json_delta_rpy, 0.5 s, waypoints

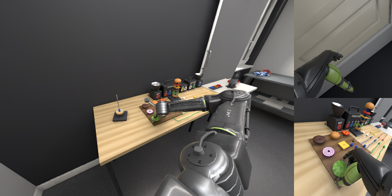R 371 -525 30, 33 4 -94, 14 -99 1, 49, tips 15 3 124, 15 91 126, 6 43 74, -9 40 66, -21 39 60. L 454 288 475, 96 -25 12, -23 -96 -16, 96, tips 15 12 123, 21 -106 124, 4 -106 125, -13 -107 122, -28 -104 102. Base. Head -50 31. Camera 79 -71 519, 55 -66 -52, -77 -64 0

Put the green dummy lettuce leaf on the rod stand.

{"right": {"position": {"x": 0.4, "y": 0.3, "z": -8.0}, "rotation": {"roll": 0.0, "pitch": -0.1, "yaw": -0.1}, "grip": 0.48, "thumb": {"thumb_x": 0.0, "thumb_y": 1.3, "thumb_z": 0.2}, "index": {"index_x": 0.0, "index_y": -2.7, "index_z": 0.0}, "middle": {"middle_x": 0.5, "middle_y": 0.0, "middle_z": 0.3}, "ring": {"ring_x": -0.6, "ring_y": 0.0, "ring_z": 0.3}, "little": {"little_x": 0.0, "little_y": -1.0, "little_z": 0.0}}, "left": {"position": {"x": -1.1, "y": 0.6, "z": 0.3}, "rotation": {"roll": -0.1, "pitch": -0.1, "yaw": 0.0}}, "base": {"forward": -0.1, "left": -0.1, "turn_left": 0.0}, "head": {"pan": 0.1, "tilt": 0.0}}
